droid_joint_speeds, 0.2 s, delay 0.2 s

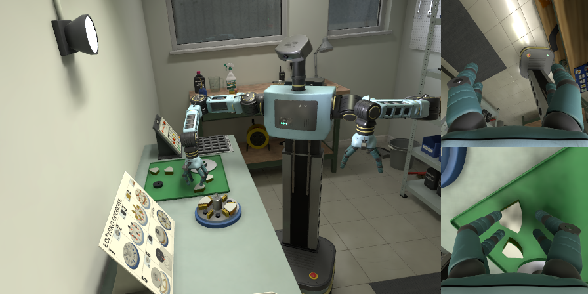R joints 62 89 -77 110 -91 75 -71, 386 -409 50, 0 8 -100, 4 -100 -8, 52, tips 18 -27 131, 19 40 132, -19 41 132, -19 -26 131. L joints 139 86 -124 135 -77 98 -41, 330 300 208, 0 0 -100, 0 -100 0, 112, tips 19 66 131, 19 -66 131, -19 -66 131, -19 66 131. Torso joints 728. Base. Camera 1500 289 783, -82 -41 -40, -41 91 -8

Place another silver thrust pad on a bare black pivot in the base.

[0.00, 0.00, 0.00, 0.00, 0.00, 0.00, 0.00, 0.51, 0.005, -0.085, 0.000, 0.000, -0.072, 0.000, 0.000, -0.075, -0.001, 0.000, -0.074, 0.005, 0.00, 0.00, 0.00, 0.00, 0.00, 0.00, 0.00, 0.00, 0.000, 0.000, 0.000, 0.000, 0.000, 0.000, 0.000, 0.000, 0.000, 0.000, 0.000, 0.000, 0.000, 0.000, 0.000, 0.00]
